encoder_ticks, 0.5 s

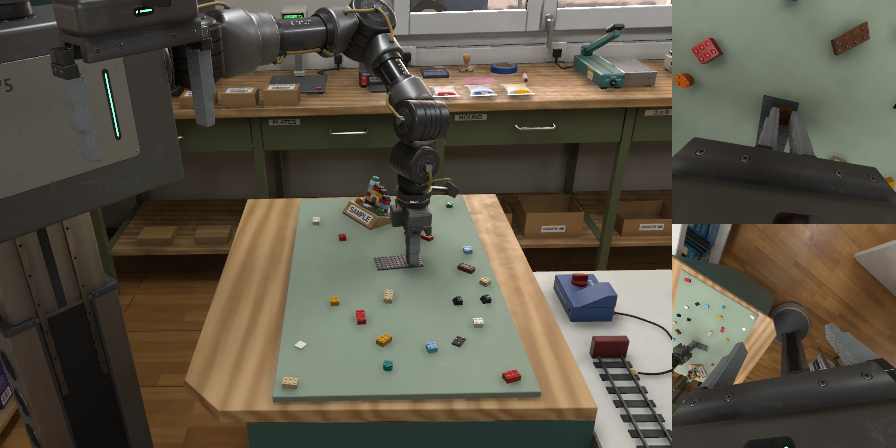R joints 153 0 -127 95 -47 60 -173, 455 -41 1362, 0 0 -100, 0 -100 0, 110. L joints 87 87 -124 107 -54 -10 -22, 295 573 891, 0 0 -100, 78 -63 0, 15. Torso joints 848. Base. Camera 970 -316 1545, -63 63 -46, 72 70 -3
3789,2050,605,3128,1517,2730,84,110,3038,3037,639,3269,1431,1930,1802,15,848,0,0,2048

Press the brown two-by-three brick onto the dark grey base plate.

3788,2051,606,3130,1517,2727,86,110,3004,3009,623,3234,1482,1943,1794,7,847,0,0,2048
